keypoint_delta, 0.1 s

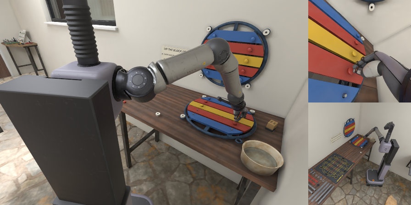R 461 517 678, 0 100 0, 88 0 47, 0, tips 13 36 104, 20 43 105, 6 42 105, -8 34 54. Base. Camera 594, 0 51 86, 100 0 0

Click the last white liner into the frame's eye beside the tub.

R498499501499500500499500500t500504498i499500500m499499499r500500500
